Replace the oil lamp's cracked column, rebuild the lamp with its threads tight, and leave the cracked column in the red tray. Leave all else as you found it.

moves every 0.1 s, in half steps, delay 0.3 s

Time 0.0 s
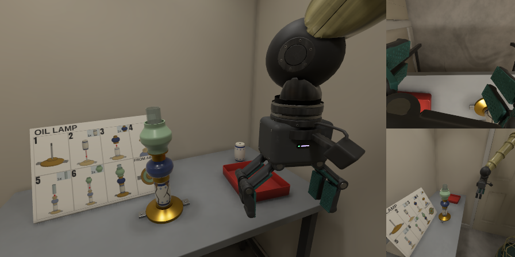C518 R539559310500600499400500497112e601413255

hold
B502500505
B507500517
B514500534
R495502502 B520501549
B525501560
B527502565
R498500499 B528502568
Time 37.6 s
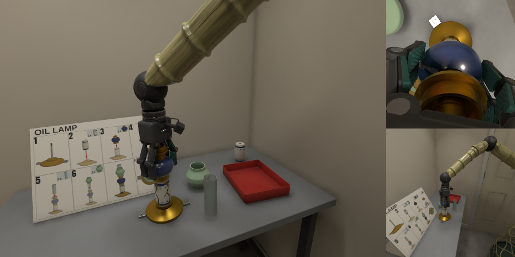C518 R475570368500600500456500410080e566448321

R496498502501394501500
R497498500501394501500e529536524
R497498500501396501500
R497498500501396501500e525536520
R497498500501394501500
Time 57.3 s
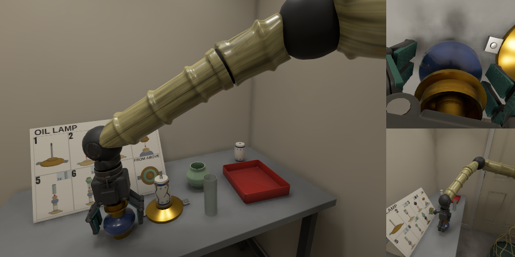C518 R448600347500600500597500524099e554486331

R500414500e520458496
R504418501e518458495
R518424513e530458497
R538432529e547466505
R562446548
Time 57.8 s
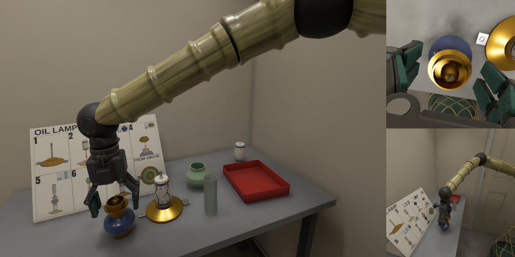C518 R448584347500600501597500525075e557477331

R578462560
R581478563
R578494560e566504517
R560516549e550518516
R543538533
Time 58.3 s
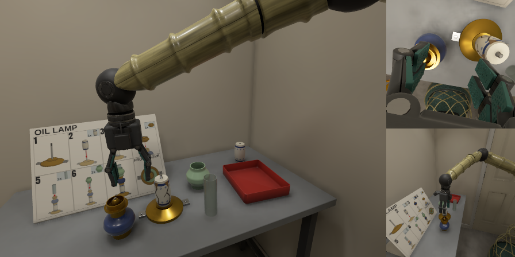C518 R461568357500600501597500525071e571467332

R521560516
R504572504
R500574500e485540511
R500566500e491538510
R500546500
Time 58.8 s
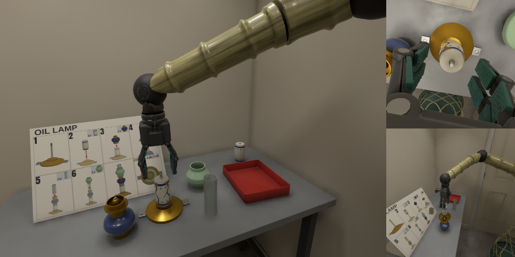C518 R475574368500600500597500525071e582471335

R499528499
R499512499
hold
hold
R500500500500500500471
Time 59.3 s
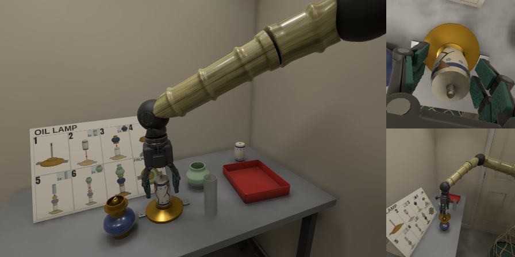C518 R475589368500600500597500524071e580479337

hold
hold
hold
hold
R500498500500500500494
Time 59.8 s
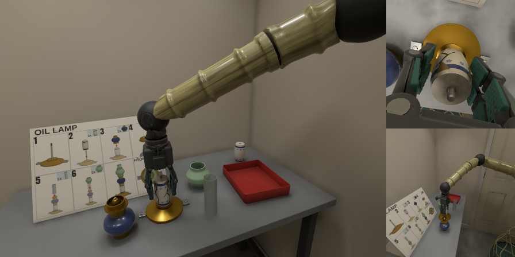C518 R475590368500600500597500525047e579480337

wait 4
R499498499
hold
hold
R499486499
R499472499
R500452500
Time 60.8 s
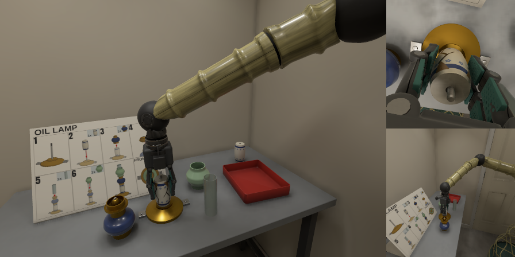C518 R475590368500600500597500524047e580480337

R500440500e511472494
R500430497e512468492
R499428499e512470492
R499426499
R499428499
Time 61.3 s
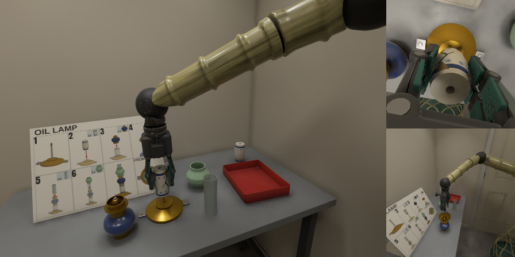C518 R475579368500600500597500524047e581475336

R499428499
R500432500
R501436499e510476492
R501446499
R500462500
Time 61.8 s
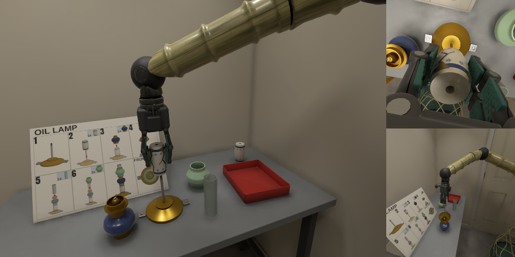C518 R475560368500600500597500525046e584465333

R499476499
R499488499
hold
hold
hold
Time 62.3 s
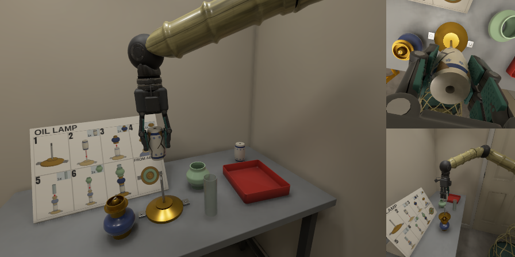C518 R475549368500600500597500524046e586460332

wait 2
R501500501
R507504501500502500500
R517510502500504500500e505486494
R527516506500506500500e507476490
R536522508500510500500e511470488
R546528512500512500500e512466487
R556528519500516500500e513460482
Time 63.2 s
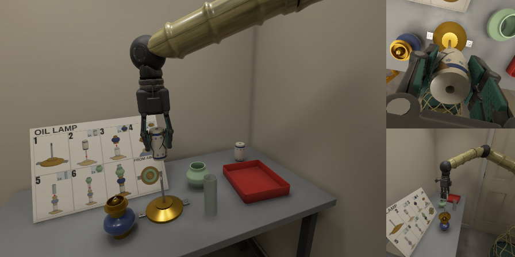C518 R477551368500600500597500523046e587459331

R568528521500518500500e515456478
R576526526500522500500e514454475
R586524530500524500500e513452474
R594520534500528500500e511452473
R599516536499530499500e510454471
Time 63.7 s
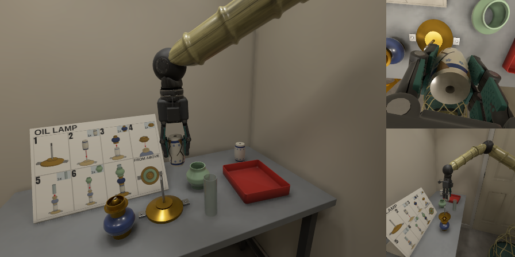C518 R490558372500600500599500511046e590449327

R605510539500532497500e508456470
R608504539501532499500e510458471
R610498540501532499500e509462473
R605492539500530500500e509468476
R598490535499528499500e508472480
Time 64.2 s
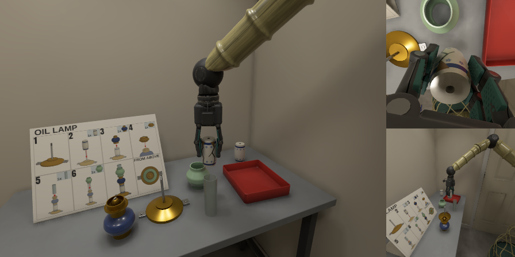C518 R516564381499600500599500484046e594437319

R589490530500526497500e508478483
R573488523501522499500e508482485
R556490516501518499500e505486488
R537490512501512499500e501490493
R517496505e498496496
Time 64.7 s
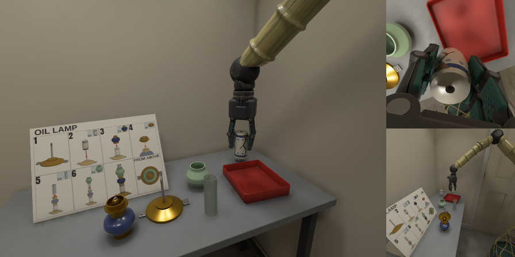C518 R544563391499600500590500457046e598429314

R504498501e497500500
R499498499499500499500e497500500
R499498499
hold
R500504500
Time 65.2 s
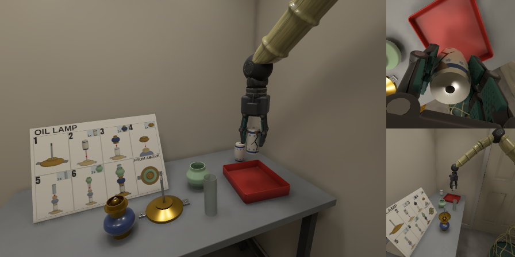C518 R553561394500600500586500449046e599427312

R500518500
R499540499
R499566499
R500586500
R500596500
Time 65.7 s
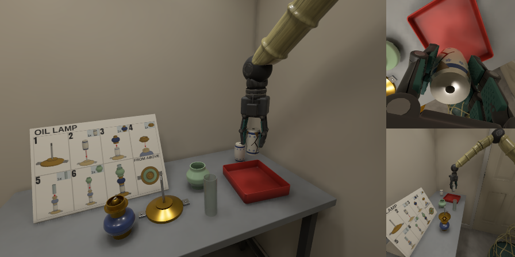C518 R553563394500600500586500449046e598428313

R500592500501500501500
R499578499
R499558499
R499538499
R500520500
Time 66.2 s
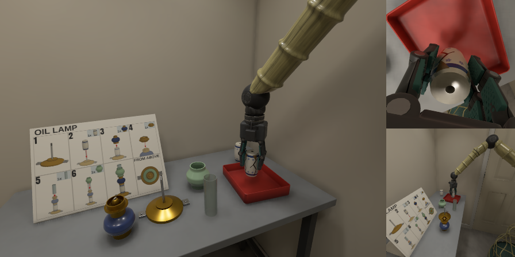C518 R553586394500600499586499449046e594440322

R501508499
hold
hold
R500500500
hold
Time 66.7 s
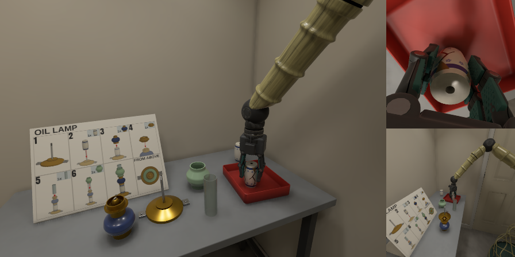C518 R553595394500600500586500449046e593446325

hold
hold
R500498500
hold
hold
hold
R499500499500500500526
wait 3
R500496500
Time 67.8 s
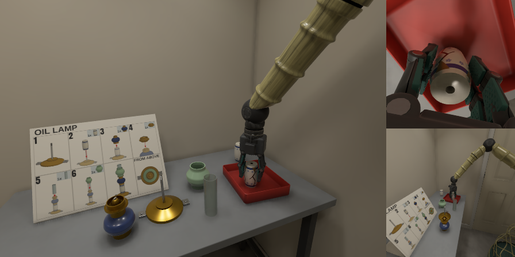C518 R553595394500600500586500449058e593446325

R500488500
R500476497
R500454497
R500436497500500500503
R500430500
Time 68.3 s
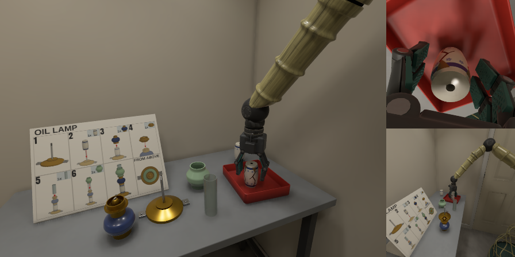C518 R553594394500600500586500449073e593446325

R500436506
R500444535
R500448568
R500460589
R499472599
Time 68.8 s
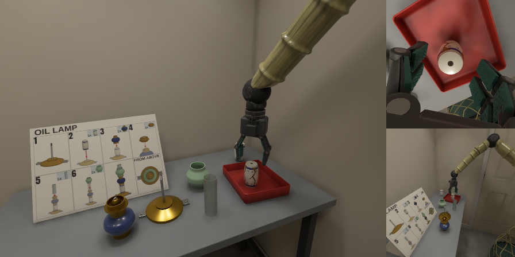C518 R553577395500600500586500449075e597437319

R499484602
R501492603
R502502596
R501512588
R500522568
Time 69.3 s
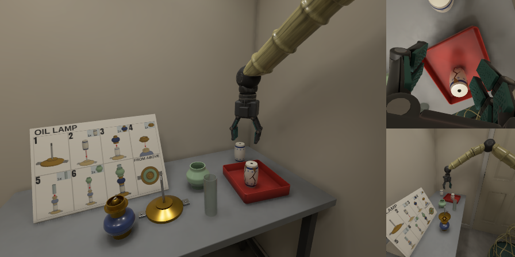C518 R553569420500600499586500449075e597446326

R500530548
R499528528
R498520511
R497510503
hold
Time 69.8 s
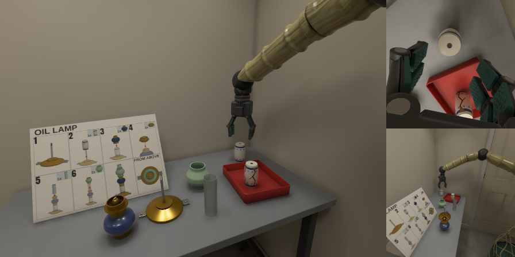C518 R554574439500600499586500449075e592467335

hold
hold
hold
R502510504
R502522510
R504534514
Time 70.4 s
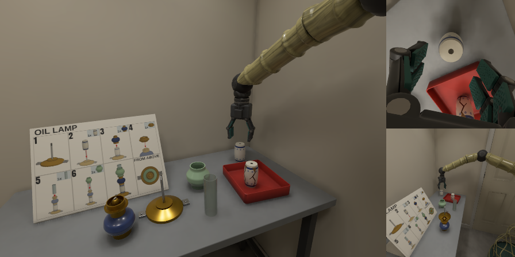C518 R553576440500600500586500449076e591470336

R502534515
R500540508
R500544503
R500552500501500499500
R500552500
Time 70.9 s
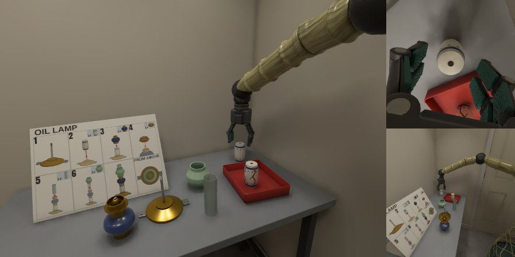C518 R554583443500600500586500449075e590477338

R499544499
R500526500
R499510499
R499502499
hold
